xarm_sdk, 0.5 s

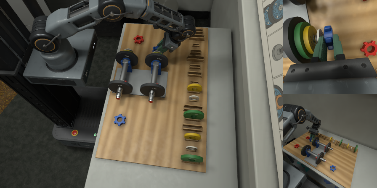R 525 127 117, -59 2 -81, 3 100 0, 18. Base. Camera 575 -585 1006, -12 45 -89, 99 11 -7
arm.set_servo_cartesian([524.9, 127.2, 117.0, 179.7, -35.8, 178.4])
arm.set_gripper_position(162)
base.move(0.0, 0.0, 0.0)

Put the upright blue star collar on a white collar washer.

arm.set_servo_cartesian([514.3, 125.7, 121.9, 179.8, -13.5, 178.3])
arm.set_gripper_position(0)
